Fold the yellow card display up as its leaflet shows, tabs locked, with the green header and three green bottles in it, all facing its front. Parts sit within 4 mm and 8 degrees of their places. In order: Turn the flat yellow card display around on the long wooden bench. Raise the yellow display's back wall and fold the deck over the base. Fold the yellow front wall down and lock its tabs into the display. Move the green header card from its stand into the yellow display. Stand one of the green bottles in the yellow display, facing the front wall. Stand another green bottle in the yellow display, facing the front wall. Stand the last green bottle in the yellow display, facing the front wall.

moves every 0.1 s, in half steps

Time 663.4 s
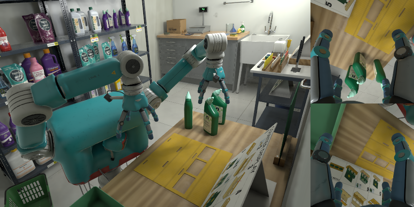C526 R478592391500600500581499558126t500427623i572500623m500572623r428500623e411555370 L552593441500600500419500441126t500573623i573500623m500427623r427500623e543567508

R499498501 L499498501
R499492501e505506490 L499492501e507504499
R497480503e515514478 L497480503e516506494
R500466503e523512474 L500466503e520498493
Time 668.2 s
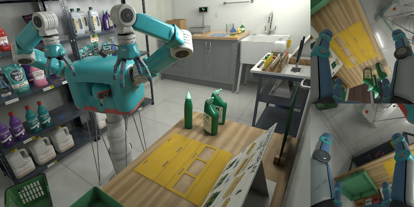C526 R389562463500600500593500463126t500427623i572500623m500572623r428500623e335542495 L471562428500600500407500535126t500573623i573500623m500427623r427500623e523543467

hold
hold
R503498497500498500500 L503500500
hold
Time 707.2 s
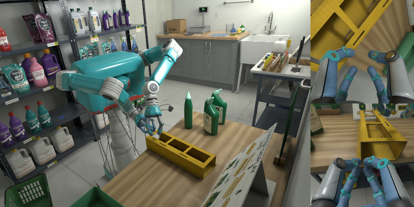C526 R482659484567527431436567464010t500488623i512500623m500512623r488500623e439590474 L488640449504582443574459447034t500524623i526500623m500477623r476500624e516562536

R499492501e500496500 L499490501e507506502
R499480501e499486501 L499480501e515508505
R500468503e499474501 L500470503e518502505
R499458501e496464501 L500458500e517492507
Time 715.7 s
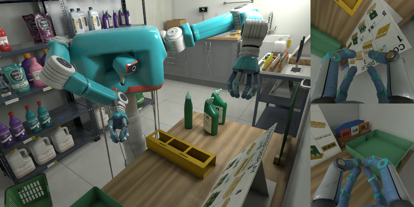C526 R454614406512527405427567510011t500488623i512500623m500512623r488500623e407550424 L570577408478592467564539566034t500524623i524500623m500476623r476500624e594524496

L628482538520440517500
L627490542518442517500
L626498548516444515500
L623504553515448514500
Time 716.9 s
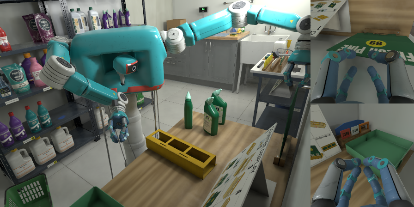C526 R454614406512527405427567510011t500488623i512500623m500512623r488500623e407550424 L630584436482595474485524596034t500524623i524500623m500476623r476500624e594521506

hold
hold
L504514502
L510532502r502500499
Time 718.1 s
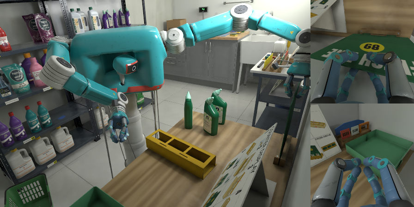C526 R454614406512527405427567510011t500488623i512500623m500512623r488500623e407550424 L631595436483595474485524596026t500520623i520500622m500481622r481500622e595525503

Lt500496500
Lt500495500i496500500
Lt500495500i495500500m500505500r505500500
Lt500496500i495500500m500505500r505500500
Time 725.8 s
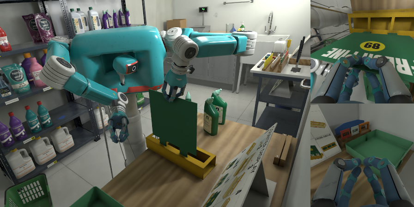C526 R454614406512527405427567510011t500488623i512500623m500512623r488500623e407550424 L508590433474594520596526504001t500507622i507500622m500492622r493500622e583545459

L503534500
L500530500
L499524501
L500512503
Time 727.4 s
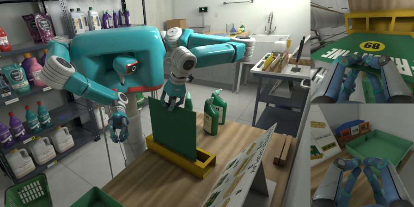C526 R454614406512528405427567510011t500488623i512500623m500512623r488500623e407550424 L506597431475594523597524504009t500511622i511500623m500488623r489500623e581550456

Lt500514500i512500500m500488500r487500500
Lt500508500i508500500m500492500r491500500
Lt500502501r496500501
L499492501t500504501i506500501m500495501r494500501
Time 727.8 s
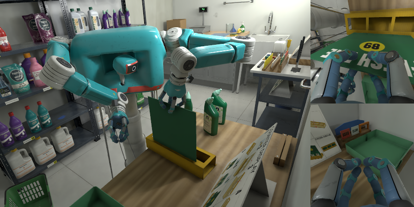C526 R454614406512527405427567510011t500488623i512500623m500512623r488500623e407550424 L506597431475594523597524504030t500522622i521500623m500479623r478500623e581550456

L499468501t500513501i514500501m500487501r487500501
L501442501t500521500i521500500m500479500r479500500
L508434506i518500500
L516440509
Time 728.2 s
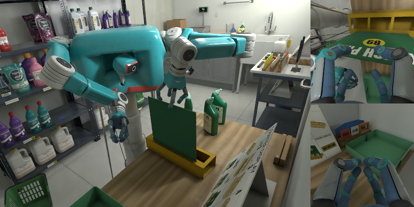C526 R454614406512527405427567510011t500488623i512500623m500512623r488500623e407550424 L507587431476594523597524504065t500540623i538500623m500462623r462500624e581545456

L528446513t500503500
L533454516
L522472513
hold
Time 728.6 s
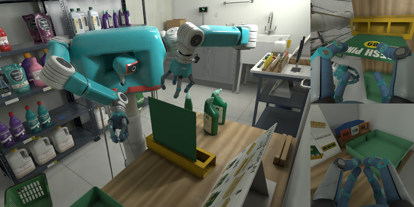C526 R454614406512527405427567510011t500488623i512500623m500512623r488500623e407550424 L512579433475594523597524504072t500543623i543500623m500457623r457500623e585539461

L500498503
hold
hold
hold
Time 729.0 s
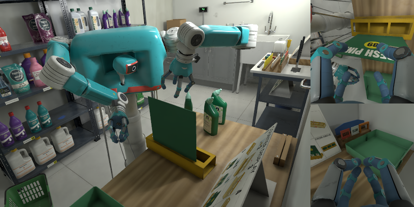C526 R454614406512528405427567510011t500488623i512500623m500512623r488500623e407550424 L513578434475594523597524504073t500543623i543500623m500457623r457500623e585539462

B497500502
B487500509
B475500518
B463500527
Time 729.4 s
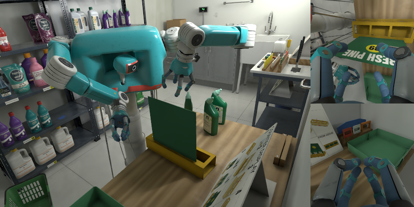C526 R456615411514528405426567509011t500488623i512500623m500512623r488500623e408550429 L514579440475594523597524506073t500543623i543500623m500457623r457500623e585539471

B452500535
R501496504 L501496504 B445500542
B441501547
B440501552
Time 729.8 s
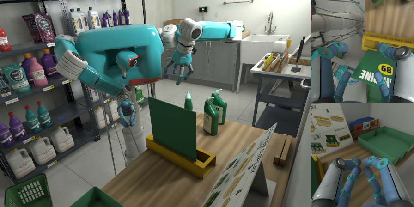C526 R461614436522528407426567502011t500488623i512500623m500512623r488500623e413550449 L517578470473594521596524514073t500543623i543500623m500457623r457500623e585539506

B443501555
B449502553
B458502550
B469502546
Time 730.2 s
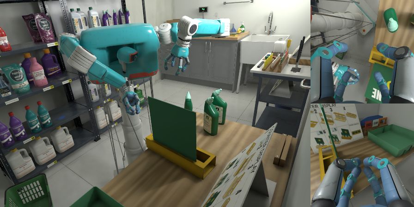C526 R465614460531527409426567495011t500488623i512500623m500512623r488500623e416550468 L517578499471594518594524523073t500543623i543500623m500457623r457500623e583539540

B482502538
hold
R502500496
R499500496 L499500496
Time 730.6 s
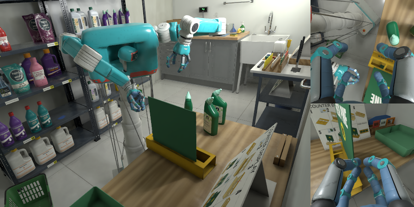C526 R471614466536528411427567491011t500488623i512500623m500512623r488500623e421550470 L521578507470594516593525529073t500543623i543500623m500457623r457500623e582539553

hold
hold
L500496503
hold
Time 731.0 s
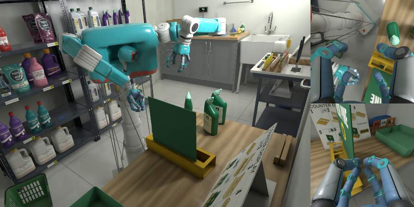C526 R471614466537527411427567490011t500488623i512500623m500512623r488500623e421550470 L520578508470594516593524529073t500543623i543500623m500457623r457500623e582539553

hold
hold
hold
L510504493493520501500 B500500500
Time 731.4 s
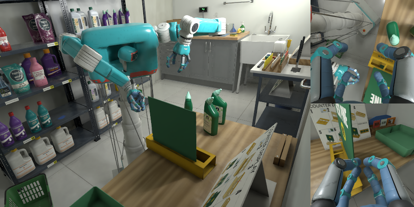C526 R471614466537527411427567490011t500488623i512500623m500512623r488500623e421550470 L520578508470594516593524529073t500543623i543500623m500457623r457500623e582539553

L525510483486540505500
L534514478481558506500
L535514479476570506500
L533514483474578507500
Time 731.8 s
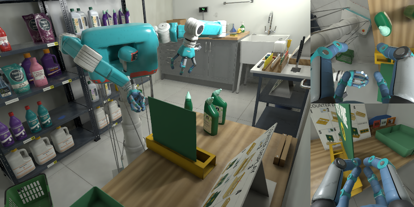C526 R471614465537528411427567491011t500488623i512500623m500512623r488500623e421550470 L526581503472595515595529493073t500543623i543500623m500457623r457500623e583543553

L532514485476582506500
L530514486476582506500
L530514489476582506500
L530512492474582504500
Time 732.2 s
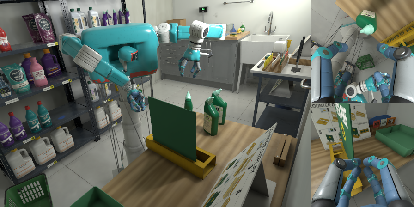C526 R471614465537528411427567491011t500488623i512500623m500512623r488500623e421550470 L534585499476596513566526429073t500543623i543500623m500457623r457500623e583547554

L529512493477584504500
L529512496479584503500
L529514496479584503500
L528512499480584502500
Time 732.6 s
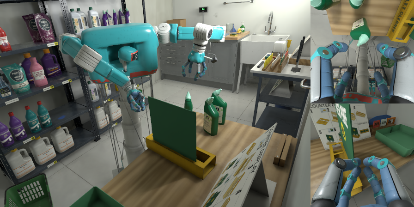C526 R471614466537528411427567491011t500488623i512500623m500512623r488500623e421550470 L541589498481598510509512401073t500543623i543500623m500457623r457500623e583549556

L527510500481584503500
L527510500483584502500
L527512503483584502500
L527512503483586502500
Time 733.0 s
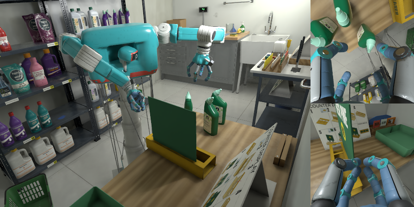C526 R471614466537528411427567491011t500488623i512500623m500512623r488500623e421550470 L547592498485599508447499415073t500543623i543500623m500457623r457500623e584551559

L527512506484584501500
L525512507486584499500
L526512508487586501500
L528512510489586499500
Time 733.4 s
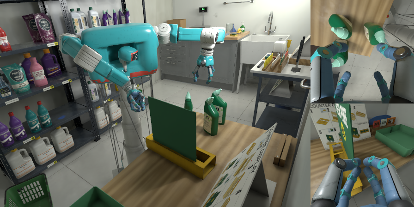C526 R471614466537527411427567491011t500488623i512500623m500512623r488500623e421550470 L553595499489599506407492464073t500543623i543500623m500457623r457500623e585552563

L529512511487586498500
L528512513489586499500
L527514516490586498500
L529514517492586497500
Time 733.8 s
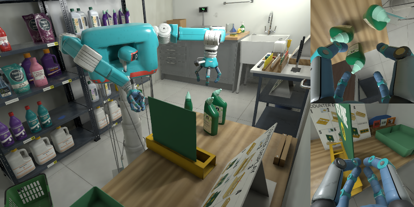C526 R471614466537527411427567490011t500488623i512500623m500512623r488500623e421550470 L560599501493600503404493529073t500543623i543500623m500457623r457500623e585551568

L529514520492586497500
L530514521493584495500
L529514523495580497500
L527512524496572496500
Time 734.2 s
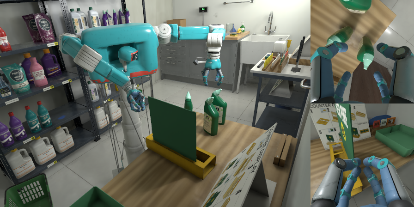C526 R471614466537527411427567490011t500488623i512500623m500512623r488500623e421550470 L567602505497600501440497580073t500543623i543500623m500457623r457500623e586549575

L527512524496562496500
L522510521497548497500
L516506518499534499500
L509502510500518500500
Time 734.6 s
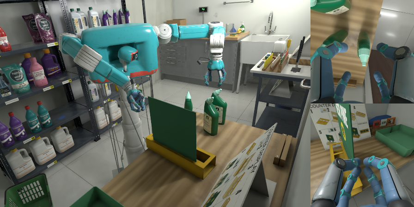C526 R471614466537527411427567490011t500488623i512500623m500512623r488500623e421550470 L572605510500600500474500596073t500543623i543500623m500457623r457500623e586546581

hold
hold
hold
L501522501t500497500i496500500m500504500r504500500
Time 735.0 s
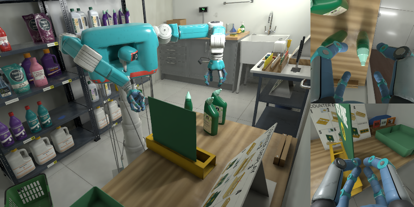C526 R471614466537527411427567491011t500488623i512500623m500512623r488500623e421550470 L572606510500600500476500597073t500543623i543500623m500457623r457500623e586546581

L504548502499498499500t500492499i488500499m500512499r512500499
L503560500t500495500i495500500m500505500r505500500
L501558501t500496499i495500499m500505499r505500499
L499550501t500486497i482500495m500518495r518500495
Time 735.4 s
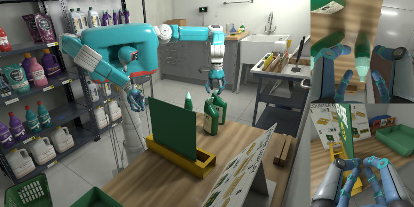C526 R471614466537528411427567491011t500488623i512500623m500512623r488500623e421550470 L573617510500600500475500597060t500537623i536500623m500464623r464500623e586552581

L499536501500500500500t500496500i496500500m500504500r504500500
L499518501t500500501i499500501r501500501
L500504500t500503502m500495503
Li503500501
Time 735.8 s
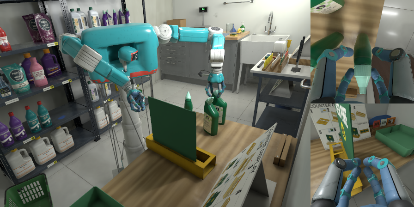C526 R471614466537527411427567491011t500488623i512500623m500512623r488500623e421550470 L573623510500600500475500597051t500532623i531500623m500468623r469500623e586555580

Lt500496500i497500500m500503500r503500500
Lt500495500i496500500m500505500r504500500
Lt500495500i495500500m500505500r504500500
Lt500495500i496500500m500505500r504500500
Lt500495500i496500500m500505500r504500500
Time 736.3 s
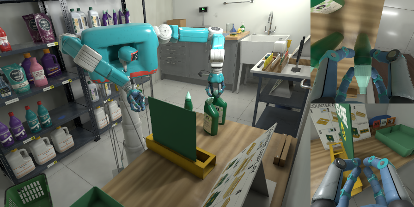C526 R471614466537527411427567491011t500488623i512500623m500512623r488500623e421550470 L573623510500600500475500597040t500527623i527500623m500473623r473500623e586555580

Lt500495500i496500500m500505500r504500500
Lt500495500i496500500m500505500r504500500
Lt500495500i496500500m500505500r504500500
Lt500499500i496500500m500505500r504500500
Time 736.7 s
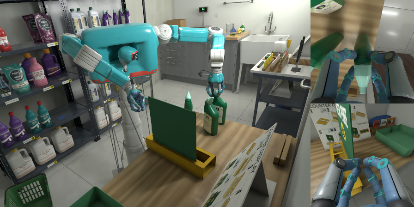C526 R471614466537527411427567490011t500488623i512500623m500512623r488500623e421550470 L573623510500600500475500597030t500522624i522500623m500478623r476500623e586555580

Li496500500m500501500r499500500
Lt500501499i495500500m500500499r499500500
Lt500497499i499500500m500504499r503500499
Lt500487494i485500492m500519491r519500492
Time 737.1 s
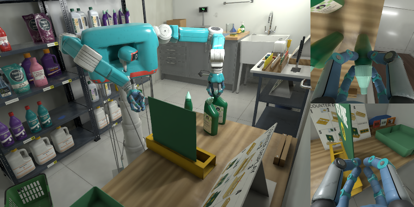C526 R471614466537527411427567491011t500488623i512500623m500512623r488500623e421550470 L573623510500600500475500597031t500522623i519500623m500478624r475500624e586555580

Lt500477488i472500481m500532480r533500481
L499496501t500472482i465500472m500539470r540500472
L499488501i466500474r539500472
L499476501t500474483
